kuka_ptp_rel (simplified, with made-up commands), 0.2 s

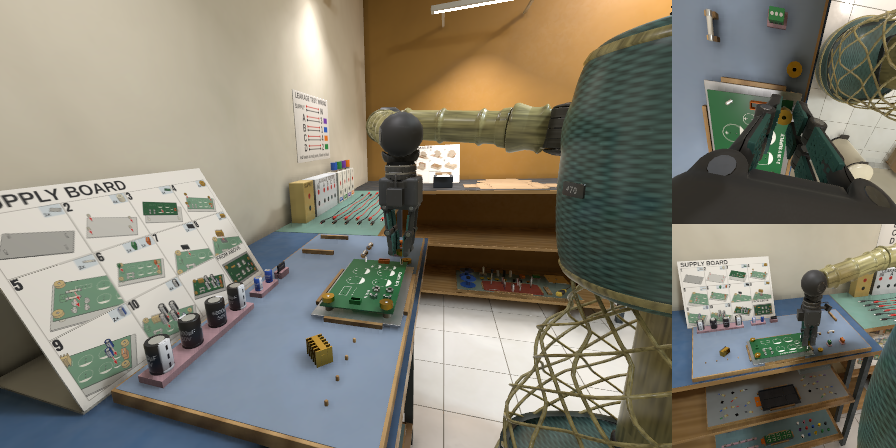R joints 98 35 83 127 -86 -84 -155, 537 -11 85, 0 0 -100, -92 40 0, 17. Torso joints 560. Base. Camera 627 648 300, 7 -97 -24, -100 -6 -5

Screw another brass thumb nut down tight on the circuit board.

PTP_REL {A1 -0.04, A2 0.02, A3 -0.15, A4 -0.02, A5 -0.12, A6 0.12, A7 -0.05}
GRIP(12.2)
